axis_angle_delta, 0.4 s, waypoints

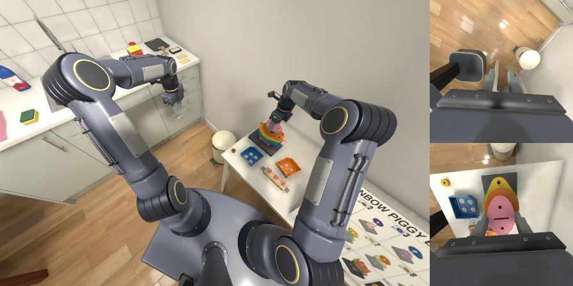R 597 -89 160, 0 0 -100, 88 -47 0, 56. L 469 401 219, 0 0 -100, 100 0 0, 29. Base. Camera 38 27 749, 49 19 -85, 37 -93 0

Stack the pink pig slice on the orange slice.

right position: 0.0 0.1 -2.0; rotation: 0.94 -0.33 -0.08 0.1; gripper: 4.6
left position: 0.0 0.0 0.0
base: 0.0 0.0 0.0
